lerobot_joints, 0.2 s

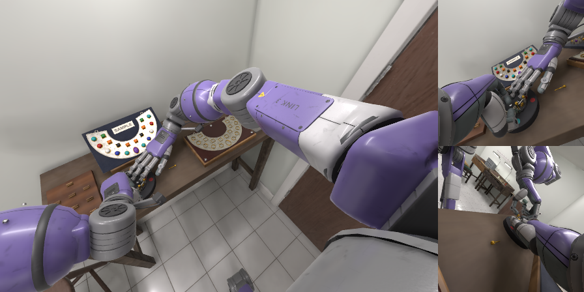R joints 99 16 -119 39 -12 69 52, 530 -43 -11, 0 34 -94, -44 85 30, 29, tips 55 104 74, 27 143 97, 4 153 102, -17 145 98. L joints 103 30 -121 123 8 -86 125, 457 51 38, 27 -9 -96, -96 -13 -26, 4, tips 18 -33 106, 18 -60 108, 6 -44 74, -10 -40 66. Torso joints 433. Base. Head -34 52. Camera 147 -41 509, 51 -34 -78, -56 -83 0
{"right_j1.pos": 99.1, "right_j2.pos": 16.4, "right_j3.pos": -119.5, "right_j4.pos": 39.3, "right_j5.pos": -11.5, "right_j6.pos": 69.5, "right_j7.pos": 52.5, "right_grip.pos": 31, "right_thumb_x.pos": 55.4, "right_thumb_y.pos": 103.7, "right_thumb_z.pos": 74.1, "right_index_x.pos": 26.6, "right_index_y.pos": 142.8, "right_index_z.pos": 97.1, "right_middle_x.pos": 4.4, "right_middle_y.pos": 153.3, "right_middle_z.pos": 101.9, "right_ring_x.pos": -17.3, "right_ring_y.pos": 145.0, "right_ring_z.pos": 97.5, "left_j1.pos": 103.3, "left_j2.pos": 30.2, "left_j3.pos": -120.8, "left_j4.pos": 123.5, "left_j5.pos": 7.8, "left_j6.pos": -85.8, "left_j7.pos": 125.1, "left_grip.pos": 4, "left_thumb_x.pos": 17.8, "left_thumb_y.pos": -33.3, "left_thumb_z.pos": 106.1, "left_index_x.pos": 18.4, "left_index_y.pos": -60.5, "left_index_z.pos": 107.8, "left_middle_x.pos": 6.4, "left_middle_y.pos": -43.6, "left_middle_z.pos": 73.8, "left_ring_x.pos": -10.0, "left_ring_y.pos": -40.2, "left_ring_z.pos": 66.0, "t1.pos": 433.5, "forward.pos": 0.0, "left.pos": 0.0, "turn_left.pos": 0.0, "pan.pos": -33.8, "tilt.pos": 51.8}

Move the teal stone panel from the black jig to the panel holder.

{"right_j1.pos": 98.9, "right_j2.pos": 16.5, "right_j3.pos": -120.0, "right_j4.pos": 39.2, "right_j5.pos": -12.7, "right_j6.pos": 69.1, "right_j7.pos": 51.1, "right_grip.pos": 15, "right_thumb_x.pos": 55.4, "right_thumb_y.pos": 103.7, "right_thumb_z.pos": 74.2, "right_index_x.pos": 33.6, "right_index_y.pos": 128.8, "right_index_z.pos": 110.1, "right_middle_x.pos": 4.5, "right_middle_y.pos": 153.4, "right_middle_z.pos": 101.8, "right_ring_x.pos": -17.4, "right_ring_y.pos": 145.2, "right_ring_z.pos": 97.6, "left_j1.pos": 102.6, "left_j2.pos": 29.9, "left_j3.pos": -120.9, "left_j4.pos": 122.2, "left_j5.pos": 7.2, "left_j6.pos": -85.1, "left_j7.pos": 125.2, "left_grip.pos": 4, "left_thumb_x.pos": 17.9, "left_thumb_y.pos": -33.1, "left_thumb_z.pos": 106.3, "left_index_x.pos": 18.3, "left_index_y.pos": -60.6, "left_index_z.pos": 107.9, "left_middle_x.pos": 6.4, "left_middle_y.pos": -43.6, "left_middle_z.pos": 74.1, "left_ring_x.pos": -10.0, "left_ring_y.pos": -40.2, "left_ring_z.pos": 66.4, "t1.pos": 433.1, "forward.pos": 0.0, "left.pos": -0.1, "turn_left.pos": 0.0, "pan.pos": -33.8, "tilt.pos": 51.7}
